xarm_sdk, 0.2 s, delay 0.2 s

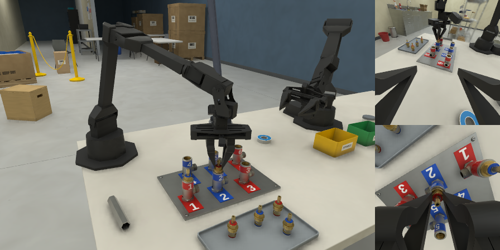R 383 -194 91, 0 0 -100, -31 -95 0, 16. L 251 132 159, 34 -86 -37, -92 -39 6, 66. Camera 918 -468 440, -88 30 -37, 33 95 0
right.set_servo_cartesian([382.9, -193.9, 90.6, 180.0, 0.1, -18.3])
right.set_gripper_position(205)
left.set_servo_cartesian([251.4, 132.4, 159.4, 171.5, -67.9, -59.3])
left.set_gripper_position(850)

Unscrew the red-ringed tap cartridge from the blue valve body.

right.set_servo_cartesian([382.9, -194.0, 90.7, 180.0, 0.1, 23.4])
right.set_gripper_position(146)
left.set_servo_cartesian([251.4, 132.3, 159.2, 171.2, -67.9, -59.0])
